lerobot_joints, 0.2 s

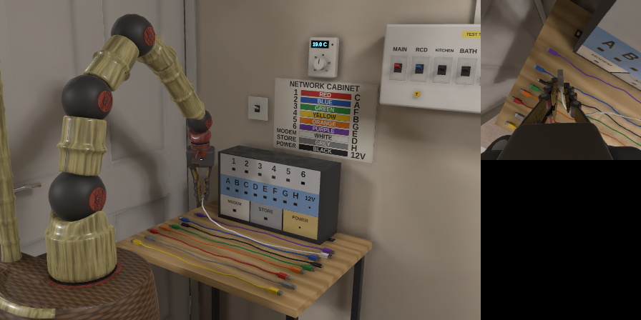R joints -4 13 27 95 9 33 -30, 630 67 124, 18 10 -98, 46 -89 0, 13. Torso joints 173. Camera -710 -880 678, 83 49 -25, 51 -86 1
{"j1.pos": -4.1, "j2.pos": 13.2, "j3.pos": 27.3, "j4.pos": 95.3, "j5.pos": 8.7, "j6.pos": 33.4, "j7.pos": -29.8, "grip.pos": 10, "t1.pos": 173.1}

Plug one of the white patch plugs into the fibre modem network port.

{"j1.pos": -3.2, "j2.pos": 13.9, "j3.pos": 27.1, "j4.pos": 94.9, "j5.pos": 5.7, "j6.pos": 32.6, "j7.pos": -18.8, "grip.pos": 0, "t1.pos": 173.1}
